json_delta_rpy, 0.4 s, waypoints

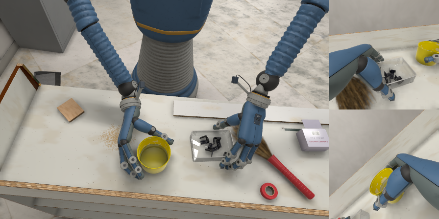R 958 56 66, 50 81 -31, 85 -52 0, 152, tips 27 -14 197, 37 163 199, 7 164 200, -22 165 194. L 854 326 39, 17 -43 -89, -98 -19 -9, 152, tips 27 14 197, 37 -163 199, 7 -164 199, -22 -165 194. Camera 1263 98 936, -52 -3 -86, -14 99 5

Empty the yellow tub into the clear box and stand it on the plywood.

{"right": {"position": {"x": 0.0, "y": -0.4, "z": 0.2}, "grip": 0.91, "thumb": {"thumb_x": 0.1, "thumb_y": 3.5, "thumb_z": 0.5}, "index": {"index_x": -0.1, "index_y": -7.8, "index_z": 0.5}, "middle": {"middle_x": 0.0, "middle_y": -7.8, "middle_z": 0.0}, "ring": {"ring_x": 0.0, "ring_y": -7.8, "ring_z": 0.0}}, "left": {"position": {"x": 0.0, "y": -0.1, "z": 0.1}, "grip": 0.89, "thumb": {"thumb_x": 0.0, "thumb_y": -8.0, "thumb_z": 1.0}, "index": {"index_x": -0.1, "index_y": 7.8, "index_z": 0.5}, "middle": {"middle_x": 0.0, "middle_y": 7.8, "middle_z": 0.0}, "ring": {"ring_x": 0.0, "ring_y": 7.8, "ring_z": 0.0}}}
